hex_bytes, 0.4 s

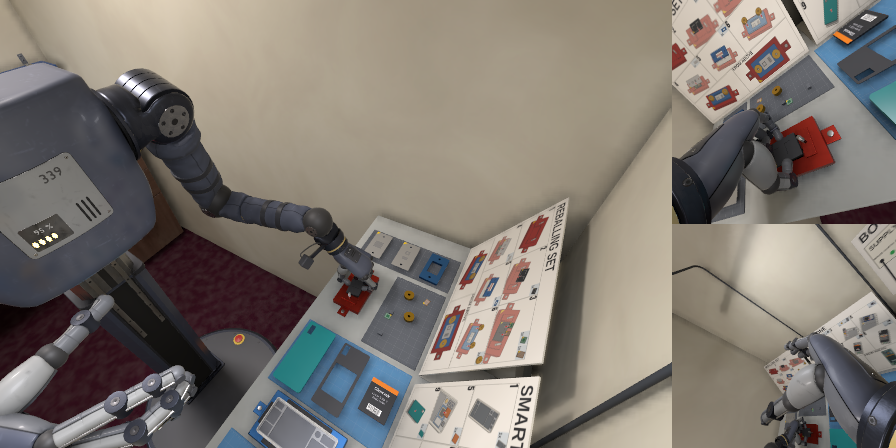R -199 269 131, 59 0 81, 80 9 -59, 96, tips 15 -12 123, 21 106 124, 4 106 125, -13 107 122, -28 104 102. L 17 725 488, 1 100 0, -91 1 42, 19, tips 17 -23 107, 17 -69 108, 6 -45 63, -10 -43 56, -22 -42 51. Camera 739, -4 70 71, 100 5 0

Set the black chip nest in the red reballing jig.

8008008008008008000008008008008008008008008008008008008008008008008027FA81476086B88CF58800800800800800800800800800800800800800800800
